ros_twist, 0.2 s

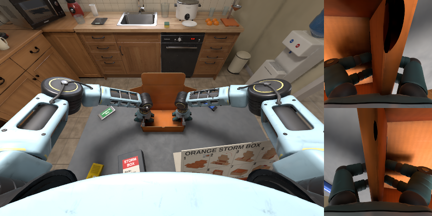R 445 -140 12, 1 -18 -98, 1 98 -18, 5, tips 19 -3 105, 19 18 109, -19 18 108, -19 -3 105. L 440 126 6, 1 19 -98, -1 98 19, 4, tips 19 4 106, 19 -17 106, -19 -17 106, -19 4 106. Base. Head 0 57. Camera 115 1 663, 54 0 -84, 0 -100 0

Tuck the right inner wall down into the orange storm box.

right_twist: {linear: {x: -0.003, y: -0.001, z: -0.034}, angular: {x: 0.00, y: 0.00, z: 0.00}}
right_gripper: {position: 0.000}
right_thumb: {thumb_x: 0.000, thumb_y: 0.000, thumb_z: 0.000}
right_index: {index_x: 0.000, index_y: 0.006, index_z: 0.004}
right_middle: {middle_x: 0.000, middle_y: 0.005, middle_z: 0.004}
right_ring: {ring_x: 0.000, ring_y: -0.008, ring_z: 0.003}
left_twist: {linear: {x: 0.000, y: 0.000, z: 0.000}, angular: {x: 0.00, y: 0.00, z: 0.00}}
left_gripper: {position: 0.000}
left_thumb: {thumb_x: 0.000, thumb_y: 0.000, thumb_z: 0.000}
left_index: {index_x: 0.000, index_y: 0.000, index_z: 0.000}
left_middle: {middle_x: 0.000, middle_y: 0.000, middle_z: 0.000}
left_ring: {ring_x: 0.000, ring_y: 0.000, ring_z: 0.000}
cmd_vel: {linear: {x: 0.000, y: 0.000}, angular: {z: 0.00}}
head: {pan: 0.00, tilt: 0.00}
